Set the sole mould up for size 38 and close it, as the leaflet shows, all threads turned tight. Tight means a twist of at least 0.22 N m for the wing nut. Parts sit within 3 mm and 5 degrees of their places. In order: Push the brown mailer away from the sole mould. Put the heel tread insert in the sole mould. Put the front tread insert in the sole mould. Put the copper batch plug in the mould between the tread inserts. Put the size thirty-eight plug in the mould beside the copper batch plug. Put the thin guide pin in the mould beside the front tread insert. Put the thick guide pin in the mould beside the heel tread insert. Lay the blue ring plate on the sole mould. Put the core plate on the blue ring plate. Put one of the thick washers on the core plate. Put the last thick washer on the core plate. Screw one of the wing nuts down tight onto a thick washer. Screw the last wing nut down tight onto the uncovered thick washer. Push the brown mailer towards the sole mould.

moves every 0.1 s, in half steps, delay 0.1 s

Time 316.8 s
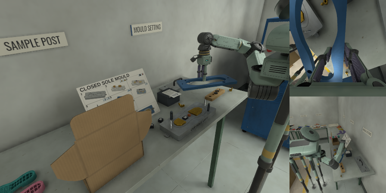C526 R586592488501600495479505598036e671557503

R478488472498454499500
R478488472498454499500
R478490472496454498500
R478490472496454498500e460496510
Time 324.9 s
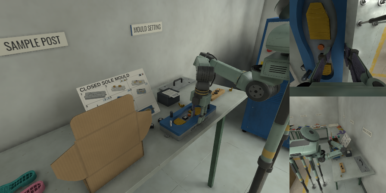C526 R557620418495600508562510422037e591567498

R500500500500500500508
R500500500502500501500
hold
hold
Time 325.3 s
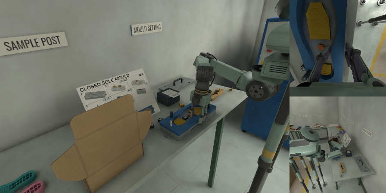C526 R557620418495600508562509422045e591567498

hold
hold
R502494501
R502486501
R500476500
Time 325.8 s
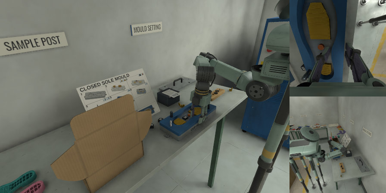C526 R557619418495600508562510422045e591566498

R499470502500504500500
R503458512500518500500
R505450527500536500500e534462507
R507454543500556500500e551458513
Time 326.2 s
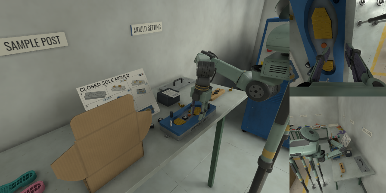C526 R558612420495600509555510417045e595561498

R506466553500570500500
R506476558500576500500
R506482558500576500500
R506486558500576500500
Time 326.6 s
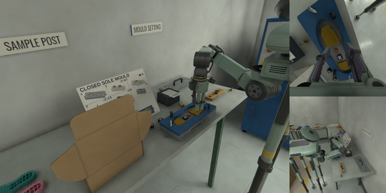C526 R559605429499600510515510402045e605556501

R507488561500576500485
R505490560500576500500
R506492558498574499500e561478506
R504492559497574501500e554496512
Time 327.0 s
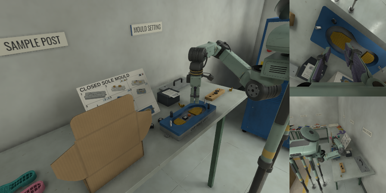C526 R560603443505600508455509411035e621550504

R504492559499574502500e545514516
R505494560499576502500
R505494560499576502500
R506492558501574503500
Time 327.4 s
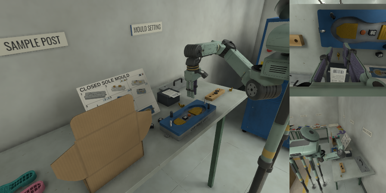C526 R561601454507600503419507442030e629552506

R503492561501574503500e541510506
R504494559501574503500e536516508
R504496559499574502500
R504496559501574503500
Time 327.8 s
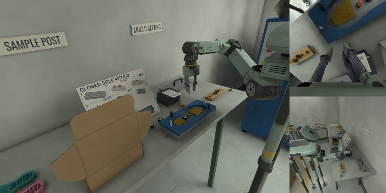C526 R562600468505600499400505499030e641552507

R503496561501576503500e532506502
R503498561502576501500e527512504
R503498561502576501500
R501498560504574502500
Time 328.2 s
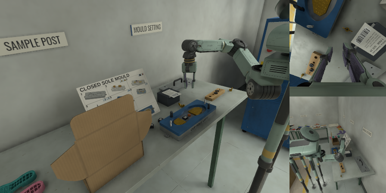C526 R563599481503600497414504552030e647552506

R501496560504574502500e520506500
R501500560502574501500e516510503
R501502560502576501500e517496497
R501500560504574502500e512498497
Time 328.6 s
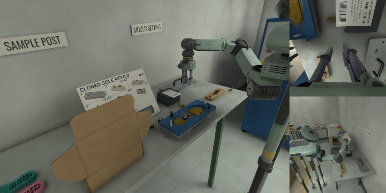C526 R563599492501600497448503585030e650553506

R501500560504574502500e507512503
R500504562503576499500e504504502
R501504560503576499500
R500502557503574499500e500498500
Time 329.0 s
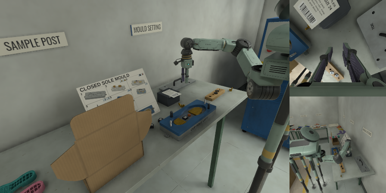C526 R563599507500600499507501600030e652552506

R499504559502574501500e495514506
R498506561502574501500e493510506
R498506561501576498500
R499504559501576498500
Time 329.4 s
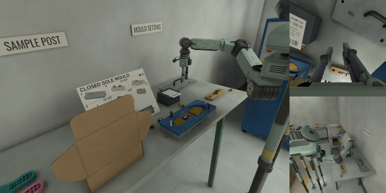C526 R563600519500600499558501582030e651553506

R499506559502576501500
R498506561502578501500e488514508
R498506561502576501500e484522510
R497508558500574500500
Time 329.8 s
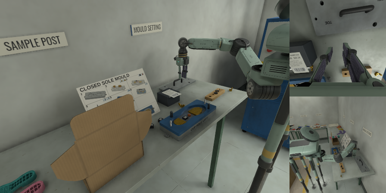C526 R562601532500600499592500539030e648554507

R499506559500576500500
R499504559502576501500
R498508561502576501500
R497510560502576501500
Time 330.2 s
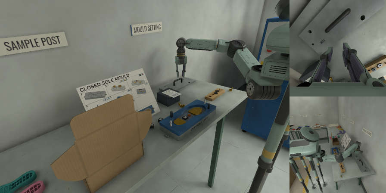C526 R562603544500600500599500485030e643554507

R497512558500574500500
R498514556501572498500
R498518552501568498500
R498520539502552501500
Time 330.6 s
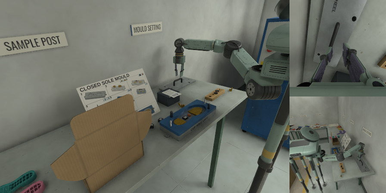C526 R562605555500600499581500442030e638555508

R500520524502532501500
R500514513502516501500
hold
hold
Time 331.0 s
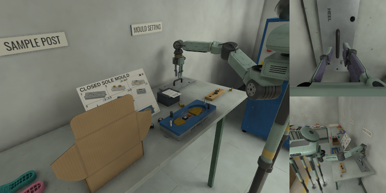C526 R561609561500600500562500422030e635557509

R500500500500500500500
R500500500
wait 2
R499512497500500500497
R499528497
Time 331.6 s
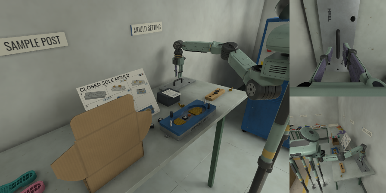C526 R561609561500600500562500422030e635557509

R501536498
R500536500
R500532500
R500530500
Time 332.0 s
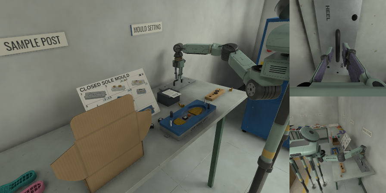C526 R561615561500600500562500422027e636559510

R500518500
hold
hold
R500498500500500500473
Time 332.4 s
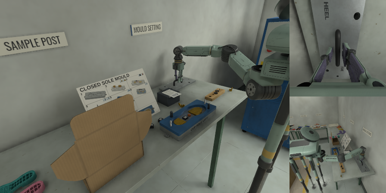C526 R561619561500600500562500422027e637561510

hold
hold
hold
hold
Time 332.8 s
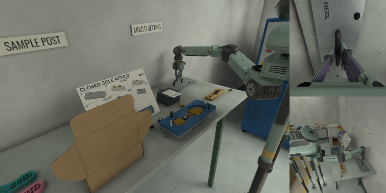C526 R561619561500600500562500422013e637561510

hold
hold
hold
hold
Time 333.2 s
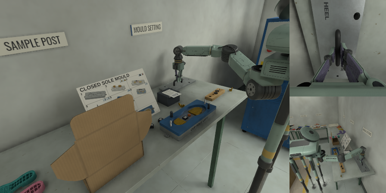C526 R561619561500600500562500422013e637561510

hold
R500494500
R500486500
R500474500
R501458498
R508434493502488501500
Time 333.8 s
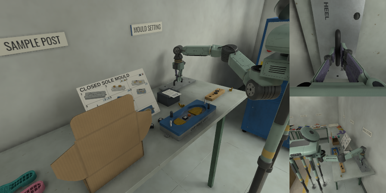C526 R561616561500600500562500422013e636560510

R518414489502474501500
R531418486500462500500
R535438481500454500500
R538458476500450500500
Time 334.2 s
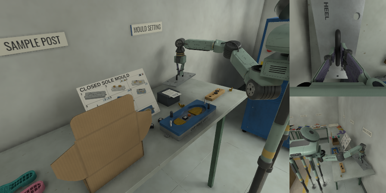C526 R566604558500600500578500437013e639555508

R537462473500450500500
R537460468500448500500
R533458467500448500500
R533458462500450500500
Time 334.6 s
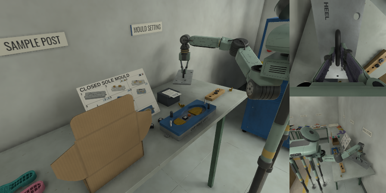C526 R573598553500600500596500472013e648552506

R534456460500450500500
R532458460500450500500
R532456460500450500500
R530458459500450500500
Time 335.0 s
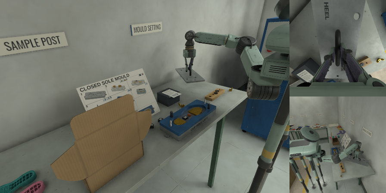C526 R581590544499600500599500514013e659549503

R529458461500454500500
R523466469498464499500
R515474478498478499500
R508482488500490500500
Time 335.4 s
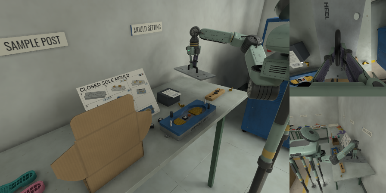C526 R586585537500600500591500541013e665548501

hold
hold
R498490499500500500500
hold
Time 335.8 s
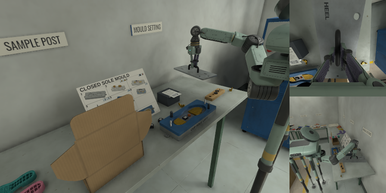C526 R586584537500600500591500542013e665548500

B499503500
B496509500
B493516500
B491522500
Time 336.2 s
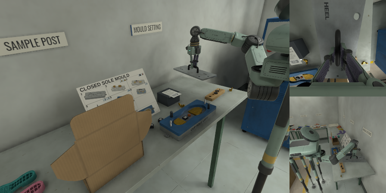C526 R584585534500600500591500542013e663548497

B489527500
B487532500
B485536501
B484540501
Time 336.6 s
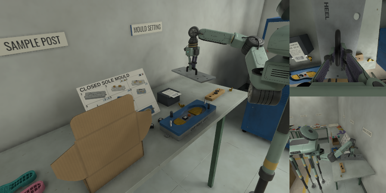C526 R577585522500600500591500542013e656548485

B483542500
B482543500
B482543500
B483542500
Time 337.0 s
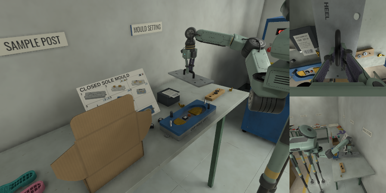C526 R568584507500600500591500542013e649548473

B484540500
B485537501
B486534500
B488529500
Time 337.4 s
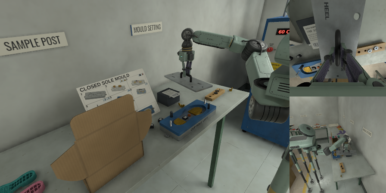C526 R558584490500600500591500542013e638548454

B490523500
B493517500
B495511500
R502490501 B498506500
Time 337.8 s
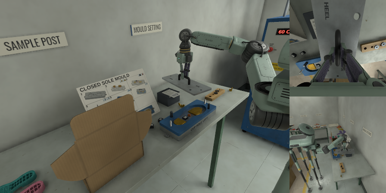C526 R555584483500600500591500542013e634548447

hold
hold
hold
hold
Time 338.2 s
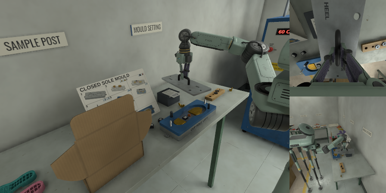C526 R554585482500600500591500542013e634548446

R503490488500490500500
R505490476500478500500
R508488459500466500500
R509488447500456500500
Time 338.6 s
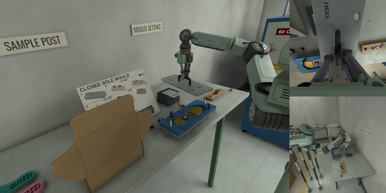C526 R555585479499600500586500552013e635548446

R510490441500452500500
R510490441498450499500
R511490439498448499500
R507490442500450500500
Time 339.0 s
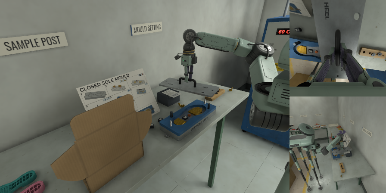C526 R557584467500600500561500579013e640551445

R507490442500450500500
R505490441500450500500
R505490441498448499500
R503490442500450500500
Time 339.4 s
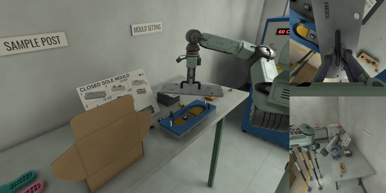C526 R558584453499600500523500597013e643555446

R498490442500448500500e503490495
R495492443500448500500e502484492
R493494444501448498500e490494502
R488500446500450500500e481510513
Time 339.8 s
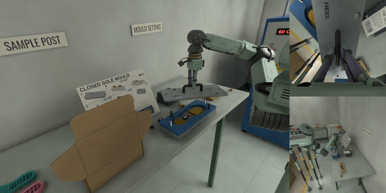C526 R558585443500600500489500599013e643554445

R481506451500450500500e474514519
R478512452500448500500e474502512
R475522460500452500500e480490504
R474530466500460500500e481500509
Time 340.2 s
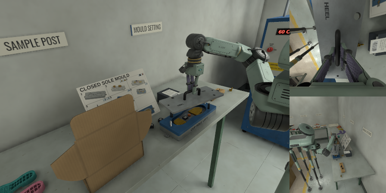C526 R553588433500600500452500588013e638557449

R481530478500474500500e483512512
R492522490500488500500e491512509
R499508497e499504502
R501496498500500500500
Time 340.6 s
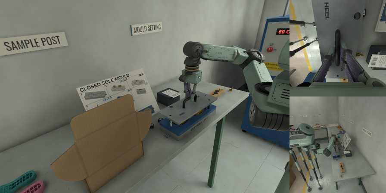C526 R550596429499600500438500578013e635559450

hold
hold
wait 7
R500498500499498497500
R500508500500498496500
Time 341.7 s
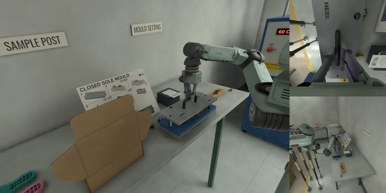C526 R550596429500600500438500578013e635559451

R500512500
R501510498
R503502499
hold
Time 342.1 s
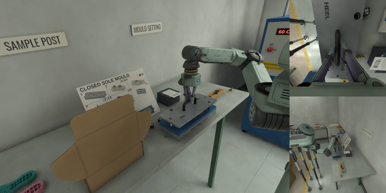C526 R550600429502600500437501578013e634560451

hold
hold
R498502499498500499500
R498512499
R501518498
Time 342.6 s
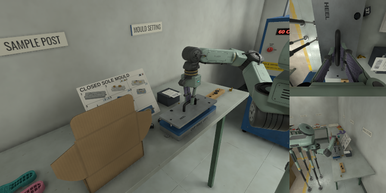C526 R550602429502600499437502578013e634562452

R501516498
R501512498
R500508500
hold
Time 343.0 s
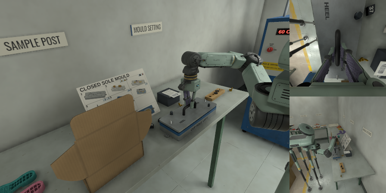C526 R550607429502600499437502578013e635564452

hold
hold
hold
R500500500500500500510
hold
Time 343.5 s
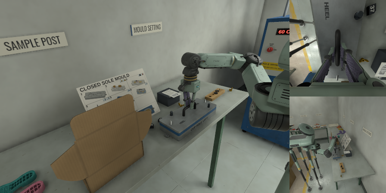C526 R550608429502600499437502578014e635564452

hold
R500498500
R501492498
R501482498
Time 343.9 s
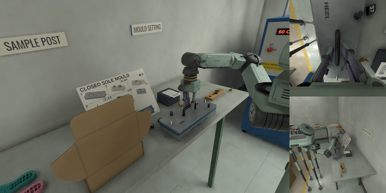C526 R550607429502600499437502578023e635564452

R500468500
R503458503
R512452512
R523452526e527480484
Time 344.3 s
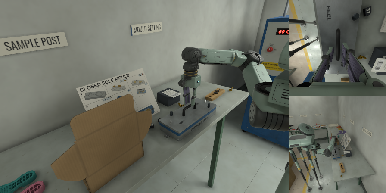C526 R551599430502600499437502578023e635560451

R544466547e556474469
R561488563500500500516e572494467
R574502578e583500459
R583510587e584508455
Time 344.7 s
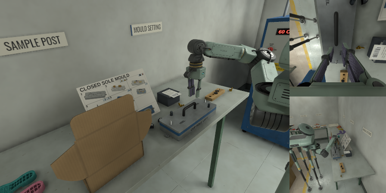C526 R562595442501600498437502578029e649558444

R590512592502502501500e580506451
R589514589e571504451
R586514590502500501500e556510460
R584516589e546504462
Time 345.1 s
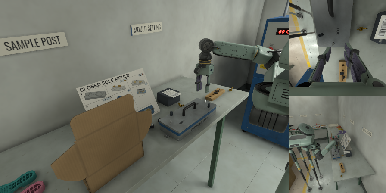C526 R579597458500600498438502578039e661559437

R583520591504500502500e539500463
R583522591e530508474
R584524589
R585526592
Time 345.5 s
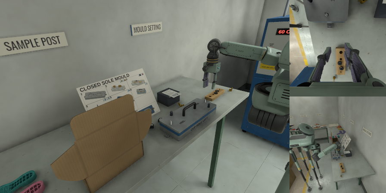C526 R596601478499600499438500578039e669561430

R581526588e508500493
R582526589e500488496
R579526582
R568528573
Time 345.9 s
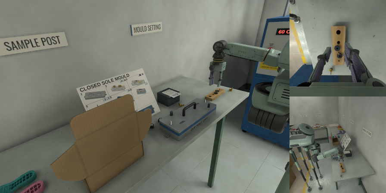C526 R614607496499600499438500578039e671563429

R545528551
R522526528
R508518512
hold
